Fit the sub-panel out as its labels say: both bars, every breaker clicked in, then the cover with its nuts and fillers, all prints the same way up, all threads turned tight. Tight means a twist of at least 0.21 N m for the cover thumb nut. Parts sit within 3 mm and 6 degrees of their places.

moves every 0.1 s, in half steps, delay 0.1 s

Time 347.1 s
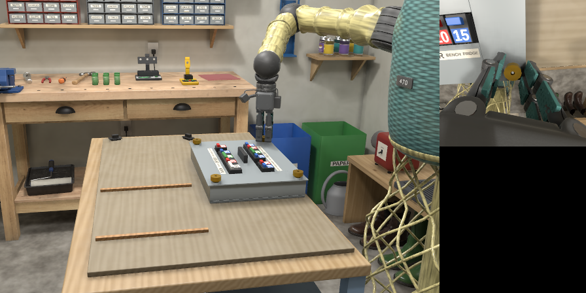C518 R536612623500600500509500600035e572523733

R502500499500396500500
R502498499500396500500
R501498497500394500500
R499498498498394501500
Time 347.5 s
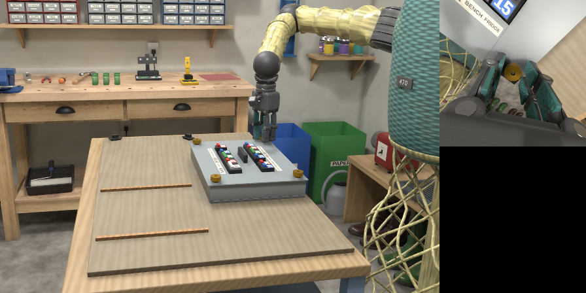C518 R536612623501600500444500583035e572524733

R500500500498396501500
R500500500501396502500
R502498499501396502500
R501498497500396500500e501504502
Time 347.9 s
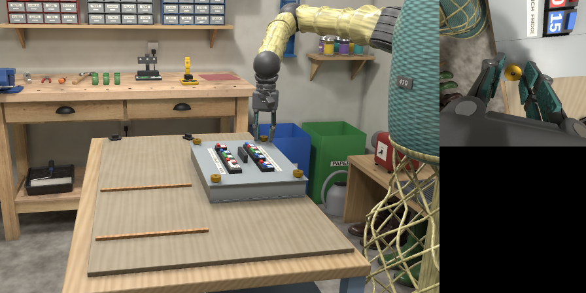C518 R536612623500600500402500519035e572523733

R499500498500394500500
R500500500500394500500
R500498500500396500500
R502498499500396500500
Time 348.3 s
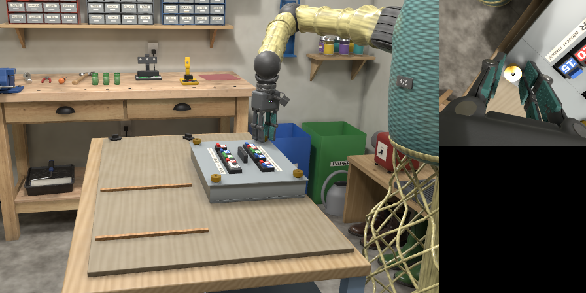C518 R536612623500600500417500444035e572523733

R502500499500398500500
R501500497498416501500
R499500498498442501487
R500500500500488500500
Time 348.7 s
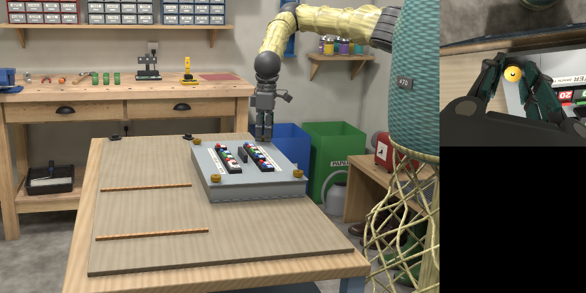C518 R536612623500600500484500401035e572522733

R500500500502534499500
R502498499502572499496
R502498499500594500500e503508501
R502498499500602500500
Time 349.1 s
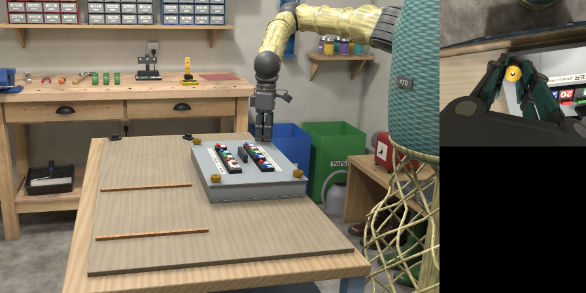C518 R536612623500600500467500406024e572522733

R502498499500602500500
R502498499500602500500
R502498499502602499500
R502498499502604499500
